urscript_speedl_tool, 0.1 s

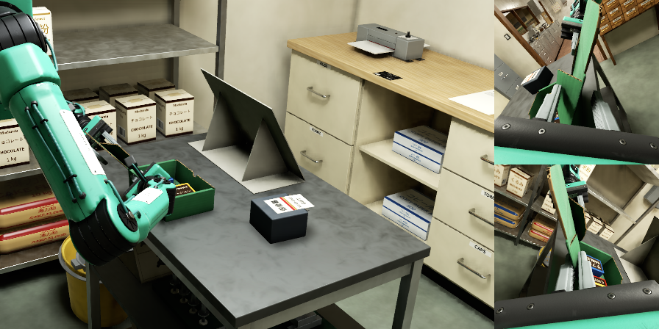R -238 780 1583, -38 19 90, 63 -66 40, 6. L -334 782 1721, 67 20 -72, -63 66 -41, 45. Base. Camera 1763, 3 42 91, 100 -6 0

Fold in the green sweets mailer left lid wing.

speedl(in_tool([0.000, 0.000, 0.000, 0.00, 0.00, 0.00]), a=5) # right
rq_move(255) # right
speedl(in_tool([-0.010, 0.001, -0.037, 0.00, 0.00, 0.00]), a=5) # left
rq_move(151) # left
set_base([0.000, 0.000, 0.00])
